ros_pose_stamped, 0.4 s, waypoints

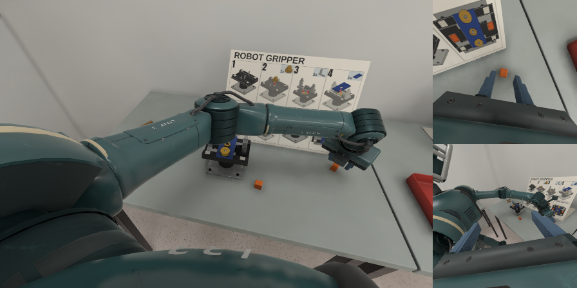R 280 -302 363, 17 97 -19, 98 -18 -5, 110. L 602 -69 53, 44 -11 -89, -26 -97 -1, 38. Base. Head 33 45. Camera 98 44 485, 60 38 -70, 54 -84 0
right_pose: {position: {x: 0.2801, y: -0.3020, z: 0.3627}, orientation: {x: -0.602, y: -0.481, z: -0.477, w: 0.422}}
right_gripper: {position: 0.1100}
left_pose: {position: {x: 0.6019, y: -0.0694, z: 0.0533}, orientation: {x: 0.964, y: -0.128, z: 0.233, w: 0.024}}
left_gripper: {position: 0.0381}
base: {forward: 0.0000, left: 0.0000, turn_left: 0.000}
head: {pan: 0.571, tilt: 0.781}

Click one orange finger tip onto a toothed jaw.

right_pose: {position: {x: 0.2801, y: -0.3021, z: 0.3627}, orientation: {x: -0.602, y: -0.481, z: -0.477, w: 0.422}}
left_pose: {position: {x: 0.6130, y: -0.0692, z: 0.0172}, orientation: {x: 0.964, y: -0.124, z: 0.233, w: 0.023}}
left_gripper: {position: 0.0311}
base: {forward: -0.0001, left: 0.0001, turn_left: 0.000}
